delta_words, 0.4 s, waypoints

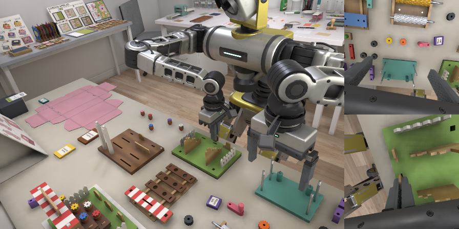R 87 568 724, 0 100 0, -69 0 -72, 3. L 177 420 401, 0 100 0, -63 0 78, 110. Base. Camera 617, -6 54 84, 99 12 0

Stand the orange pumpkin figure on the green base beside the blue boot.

R left 1 down 4 tipaway 0 close 3 L right 0 B500500500
